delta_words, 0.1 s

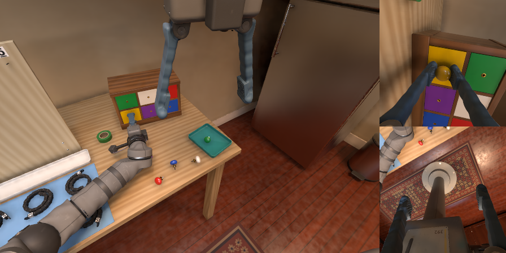R 24 175 238, 0 100 0, 96 0 27, 124. L -259 560 619, -35 13 93, -2 -99 13, 23. Camera 1430, 0 70 71, 100 0 0

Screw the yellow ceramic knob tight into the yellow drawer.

L right 0 tipnear 2 cw 1 tipleft 7 close 6
